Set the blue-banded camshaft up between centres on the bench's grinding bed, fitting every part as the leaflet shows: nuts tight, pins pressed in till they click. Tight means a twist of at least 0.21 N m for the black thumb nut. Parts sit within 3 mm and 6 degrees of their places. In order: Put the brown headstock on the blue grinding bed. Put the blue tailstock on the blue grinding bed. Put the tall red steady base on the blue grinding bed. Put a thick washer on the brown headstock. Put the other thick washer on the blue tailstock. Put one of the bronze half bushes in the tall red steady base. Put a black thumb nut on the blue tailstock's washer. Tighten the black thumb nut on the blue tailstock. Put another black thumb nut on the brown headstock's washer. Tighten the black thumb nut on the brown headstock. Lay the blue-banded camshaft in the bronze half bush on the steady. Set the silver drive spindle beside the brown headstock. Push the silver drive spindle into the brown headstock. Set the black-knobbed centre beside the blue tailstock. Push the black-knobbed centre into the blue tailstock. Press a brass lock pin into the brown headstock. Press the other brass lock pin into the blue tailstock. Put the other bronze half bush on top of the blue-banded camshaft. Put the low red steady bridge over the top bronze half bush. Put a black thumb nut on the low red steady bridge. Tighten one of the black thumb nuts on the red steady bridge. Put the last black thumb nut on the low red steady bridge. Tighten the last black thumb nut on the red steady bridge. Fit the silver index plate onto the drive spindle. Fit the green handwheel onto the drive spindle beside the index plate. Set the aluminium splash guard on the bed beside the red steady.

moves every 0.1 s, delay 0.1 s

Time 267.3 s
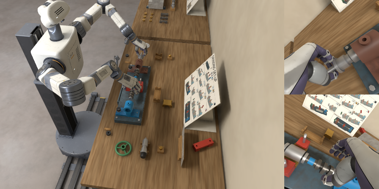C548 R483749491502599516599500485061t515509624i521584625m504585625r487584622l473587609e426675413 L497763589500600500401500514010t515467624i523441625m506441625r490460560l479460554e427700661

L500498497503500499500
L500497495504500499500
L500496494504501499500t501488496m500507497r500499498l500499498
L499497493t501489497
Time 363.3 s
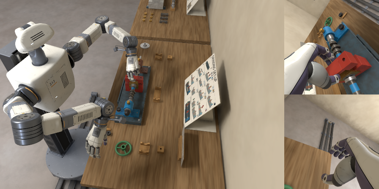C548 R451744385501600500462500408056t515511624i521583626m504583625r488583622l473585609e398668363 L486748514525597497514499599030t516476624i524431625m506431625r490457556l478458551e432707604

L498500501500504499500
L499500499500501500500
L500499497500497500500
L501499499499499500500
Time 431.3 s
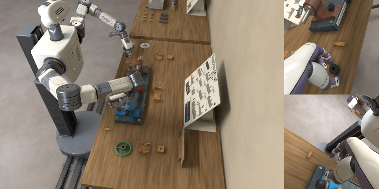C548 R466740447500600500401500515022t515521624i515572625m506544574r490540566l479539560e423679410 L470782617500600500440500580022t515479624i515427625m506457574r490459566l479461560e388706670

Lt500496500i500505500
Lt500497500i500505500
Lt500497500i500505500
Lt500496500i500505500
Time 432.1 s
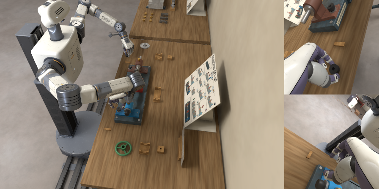C548 R466740447500600500401500515022t515521624i515572625m506544574r490540566l479539560e423679410 L470782617500600500440500580012t515474625i515436625m506457574r490459566l479461560e388706670

Lt501485496i502513496m500500497l501500497
Lt501484496i502513496m500500497r500500497
Lm500500497r500500497l501499497
Lt502485496m500500497
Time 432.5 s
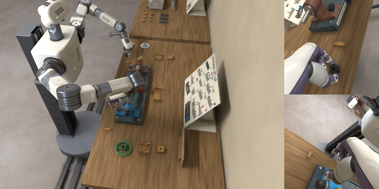C548 R466740447500600500401500515022t515521624i515572625m506544574r490540566l479539560e423679410 L470782617500600500440500580011t515473624i515437625m506456570r490460562l479461556e388706670

Lm500500497r500500497l500500498
Lm500500497l500500498
L500498500m500500497r500500497l500500498
L500487500
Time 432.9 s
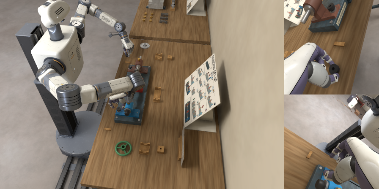C548 R466740447500600500401500515022t515521624i515572625m506544574r490540566l479539560e423679410 L470782617500600500440500580011t515473624i515437625m506456566r491460559l479460553e388706670

L500474498500499500500m500500497r499499498l500499498e492503501
L502460493500498500500e491504501
L504453486500497500500
L507453475500495500500m500499499r500499499l500499499
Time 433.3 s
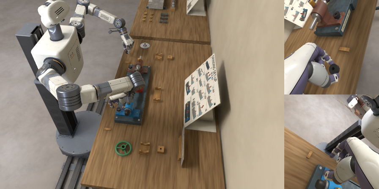C548 R466740447500600500401500515022t515521624i515572625m506544574r490540566l479539560e423679410 L470768614500600500439501579011t515472624i515437625m506456563r490459557l479459552e385707670

L510459464500492500500
L513467454500490500500
L514475448500489501500r500498499
L515480445500488501500
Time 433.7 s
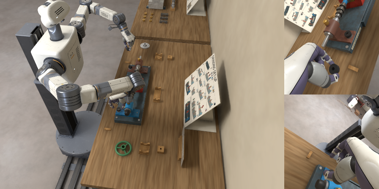C548 R466740447500600500401500515022t515521624i515572625m506544574r490540566l479539560e423679410 L475754598500600500430500571011t515472624i515437625m506455562r490458556l478458551e397707670

L515483444500487500500
L515483443500487499500
L515483443500487500500e569494476
L515482443499487500500e570490469
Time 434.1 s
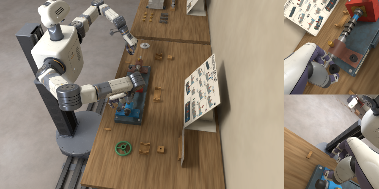C548 R466740447500600500401500515022t515521624i515572625m506544574r490540566l479539560e423679410 L480748579500600500420500560011t515472624i515437625m506455562r490457556l478458551e416706666

L515482444500488500500e569487460
L515483444500488500500e565486455
L515483444500488500500
L515483444500487500500
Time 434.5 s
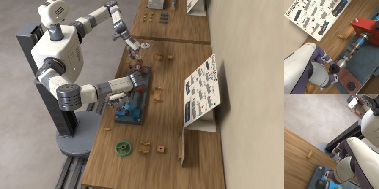C548 R466740447500600500401500515022t515521624i515572625m506544574r490540566l479539560e423678410 L487741554500600500410499544011t515472624i515437625m506455562r490457556l478458551e449700647

L515482444500487500500
L515483444500487500500
L515484444500488499500e534482435
L514487445500488499500e527483435
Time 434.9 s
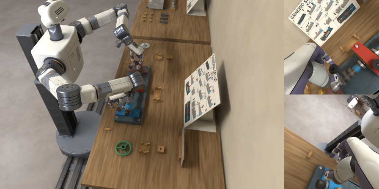C548 R466740447499600500401500515022t515521624i515572625m506544574r490540566l479539560e423678410 L493734532499600500404499528011t515472624i515437625m506455562r490457556l478458551e466694622

L513494448500489500500e520486440
L511509457500491500500
L508524470500493500500
L504531485
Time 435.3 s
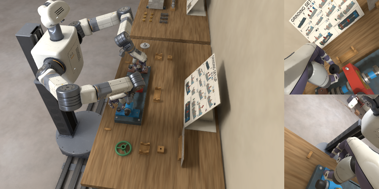C548 R466740447500600500401500515022t515521624i515572625m506544574r490540566l479539560e423679410 L497736515499600501401499515011t515472624i515437625m506455562r490457556l478458551e472692602

L502526495
L500516500499500499500
hold
hold
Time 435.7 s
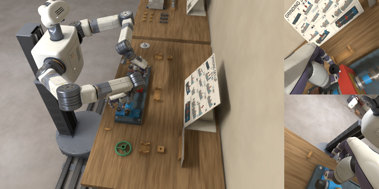C548 R466740447500600500401500515022t515521624i515572625m506544574r490540566l479539560e423679410 L497744513500600500401500514011t515472624i515437625m506455562r490457556l478458551e473696601

hold
hold
L500501500
L500503499
L500505499
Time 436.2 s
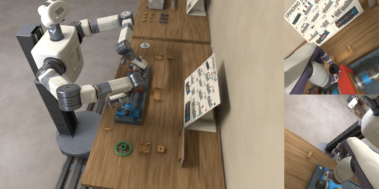C548 R466740447500600500401500515022t515521624i515572625m506544574r490540566l479539560e423679410 L497744513500600500401500514011t515472624i515437625m506455562r490457556l478458551e473697601

L500505499
L500505500
L500505500
L500505500
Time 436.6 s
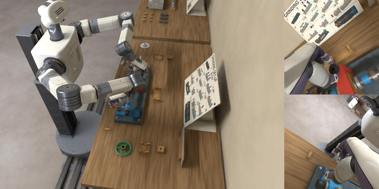C548 R466740447500600500401500515022t515521624i515572625m506544574r490540566l479539560e423679410 L497746513500600500401500514011t515472624i515437625m506455562r490457556l478458551e474698601

L500504500
L500503500
hold
hold
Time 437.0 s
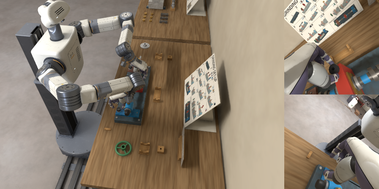C548 R466740447500600500401500515022t515521624i515572625m506544574r490540566l479539560e423679410 L497747513500600500401500514011t515472624i515437625m506455562r490457556l478458551e474699601

Lt501486496m500500501
Lt500499499i500501499m500500502r500501501l500500501
Lt500505500i500495500r500501502l500501502
Lm500500503r500501503
Ll501501502
Lm500500502r500500502l501500502
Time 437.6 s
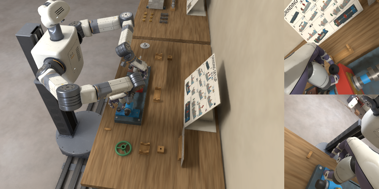C548 R466740447500600500401500515022t515521624i515572625m506544574r490540566l479539560e423679410 L497747513500600500401500514018t514476624i515432625m506455565r490458558l478459553e474699601

Lm500500502
Lt500496500i500504500r500500501
Lt501489498i501511498r500500501l500500501
Lt501482497i502518496m500500501
Lt498483496i503518495r500500501
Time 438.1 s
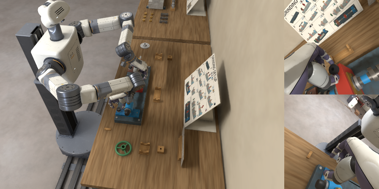C548 R466740447500600500401500515022t515521624i515572625m506544574r490540566l479539560e423679410 L497747513500600500401500514013t515474624i515435625m506456567r490458560l479459555e474699601

Lm500500501
Lt497483496
Li503517494m500500501
Lt499481495i504517494l500500501
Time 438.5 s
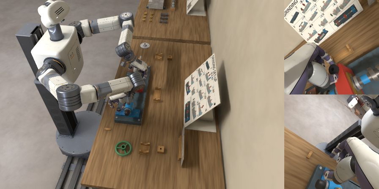C548 R466740447500600500401500515022t515521624i515572625m506544574r490540566l479539560e423679410 L497747513500600500401500514011t511472624i517437625m506456568r490458561l478459555e474699601

Li504518494
Lt500480496r500500501
Lt502480497i500518494
Li498518494l501500500
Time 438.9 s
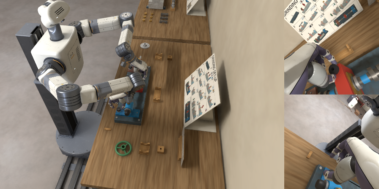C548 R466740447500600500401500515022t515521624i515572625m506544574r490540566l479539560e423679410 L497747513500600500401500514007t505469624i524440625m506456569r490458562l478459556e474699601

Lt497497500i504503500
Lt497500500i504500500
Lt495502500i504498500
L500501500t498502500i502497500
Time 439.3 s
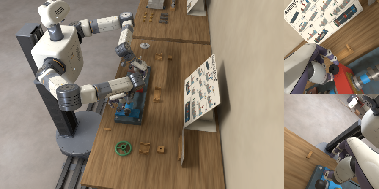C548 R466740447500600500401500515022t515521624i515572625m506544574r490540566l479539560e423679410 L497747513500600500401500514004t500468624i530442625m506456569r490458562l479459556e474699601

Lt503506500i496494500
Lt511508500i490492500
Lt515507500i486493500
Lt512503500i489498500
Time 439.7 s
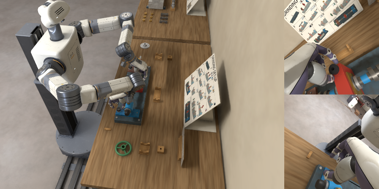C548 R466740447500600500401500515022t515521624i515572625m506544574r490540566l479539560e423679410 L497747513500600500401500514014t505474624i524434625m506456569r490458562l479459556e474699601

Lt507494499i494506499
Lt503485497i499515497
Lt502482495i502518495
Lt498484496i503517495
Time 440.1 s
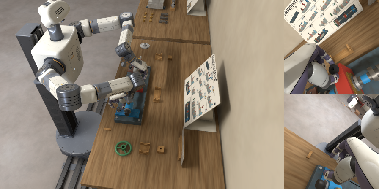C548 R466740447500600500401500515022t515521624i515572625m506544574r490540566l479539560e423679410 L497747513500600500401500514011t514472624i515436625m506456569r490458562l479459556e474699601

Lt498484496
Lt498483495i504517494
Lt498482495
Lt499481496i503518494
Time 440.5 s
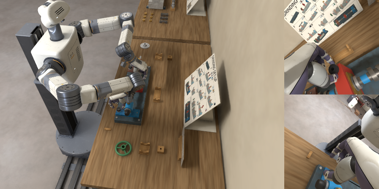C548 R466740447500600500401500515022t515521624i515572625m506544574r490540566l479539560e423679410 L497747513500600500401500514010t510472624i519437625m506456569r490458562l479459556e474699601

Lt500481496i502518494
Lt501480496i501518494
Lt503480497i500518495
Li498518494
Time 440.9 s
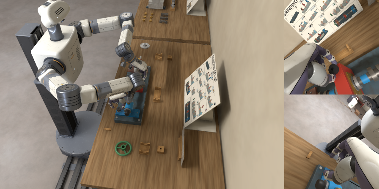C548 R466740447500600500401500515022t515521624i515572625m506544574r490540566l479539560e423679410 L497747513500600500401500514006t504469624i525440625m506456569r490458562l479459556e474699601

Lt497498500i503502500
Lt496502500i504498500
Li502497500
Lt501505500i498495500
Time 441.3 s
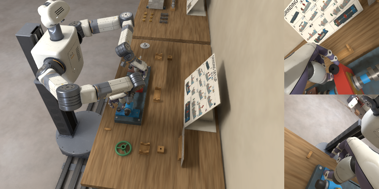C548 R466740447500600500401500515022t515521624i515572625m506544574r490540566l479539560e423679410 L497747513500600500401500514004t499468624i531442625m506456569r490458562l479459556e474699601

Lt508508500i492492500
Lt514508500i487492500
Lt513506500i487495500
Lt509498499i492503499
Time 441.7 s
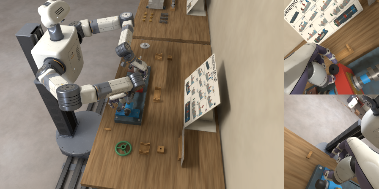C548 R466740447500600500401500515022t515521624i515572625m506544574r490540566l479539560e423679410 L497747513500600500401500514016t509475624i521433625m506456569r490458562l479459556e474699601

Lt505489498i498512498
Lt503482496i502518495
Lt498483496i502518495
Lt498483496i503517495
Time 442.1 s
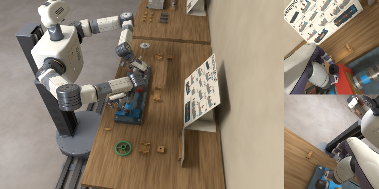C548 R466740447500600500401500515022t515521624i515572625m506544574r490540566l479539560e423679410 L497747513500600500401500514012t514473624i516436625m506456569r490458562l479459556e474699601

Lt498483496
Lt499482496i504518494
Lt499481496i503518494
Lt499480496i503518494
